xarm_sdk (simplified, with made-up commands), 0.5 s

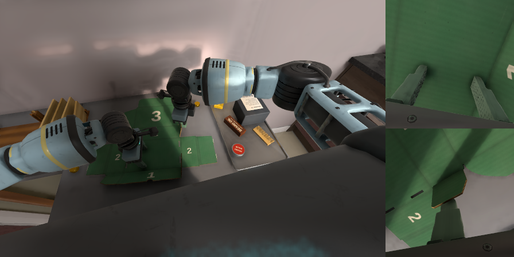R 509 -71 866, -1 -1 -100, 90 -44 0, 0. L 431 116 815, -1 -8 -100, -99 10 0, 67. Base. Head -14 56. Camera 154 -18 1355, 55 -14 -82, -25 -97 0
right.set_servo_cartesian([509.4, -71.5, 866.3, -179.8, 0.7, 63.6])
right.set_gripper_position(0)
left.set_servo_cartesian([430.5, 115.6, 815.3, -180.0, -4.6, -95.8])
left.set_gripper_position(520)
base.move(0.0, 0.0, 0.0)
head.move(-14.4, 55.6)

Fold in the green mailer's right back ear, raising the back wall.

right.set_servo_cartesian([517.8, -21.7, 846.0, -179.8, 0.2, 79.4])
right.set_gripper_position(81)
left.set_servo_cartesian([428.7, 116.1, 801.5, -180.2, -4.9, -96.6])
left.set_gripper_position(522)
base.move(0.0, -0.1, 0.0)
